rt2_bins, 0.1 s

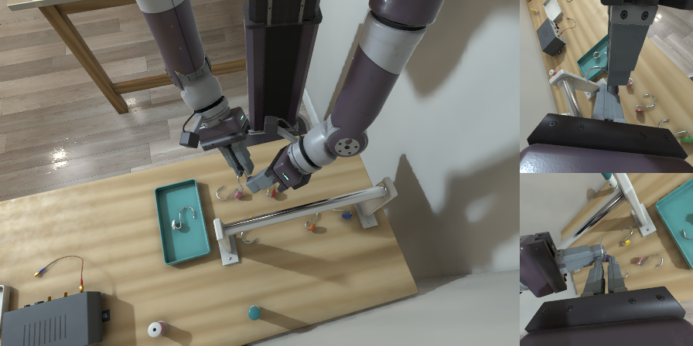R 431 -177 999, 55 34 -76, -8 -88 -46, 12. L 464 -157 983, 5 -68 -73, -74 46 -49, 1. Camera 681 -178 1557, -39 6 -92, 12 99 1

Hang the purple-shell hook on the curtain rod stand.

0 129 129 127 128 128 128 223 128 128 128 128 128 128 255
